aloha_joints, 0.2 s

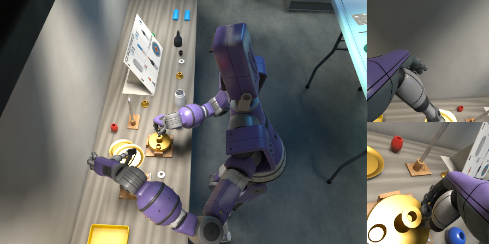R joints 22 16 -34 116 -20 -108 77, 390 -161 74, 0 0 -100, 64 -76 0, 19, tips 14 27 124, 24 61 126, 6 61 125, -10 41 57. L joints 79 66 -37 101 97 -63 51, 517 230 475, 7 -76 -64, -100 -9 0, 96, tips 15 12 123, 21 -106 124, 4 -106 125, -13 -107 122. Torso joints 511. Base. Camera 234 832 1522, 2 -59 -81, -100 -6 2
[1.380, 1.160, -0.652, 1.757, 1.687, -1.092, 0.897, 1.00, 0.015, 0.012, 0.123, 0.021, -0.106, 0.124, 0.004, -0.106, 0.125, -0.013, -0.107, 0.122, 0.387, 0.282, -0.591, 2.019, -0.343, -1.885, 1.336, 0.20, 0.014, 0.027, 0.124, 0.024, 0.061, 0.126, 0.006, 0.061, 0.125, -0.010, 0.041, 0.057, 0.511, 0.000, 0.000, 0.000]

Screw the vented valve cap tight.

[1.378, 1.161, -0.652, 1.756, 1.687, -1.091, 0.896, 1.00, 0.015, 0.012, 0.123, 0.021, -0.106, 0.124, 0.004, -0.106, 0.125, -0.013, -0.107, 0.122, 0.389, 0.302, -0.605, 2.028, -0.322, -1.871, 1.329, 0.18, 0.014, 0.026, 0.124, 0.024, 0.062, 0.126, 0.006, 0.062, 0.125, -0.010, 0.041, 0.059, 0.511, 0.000, 0.000, 0.000]
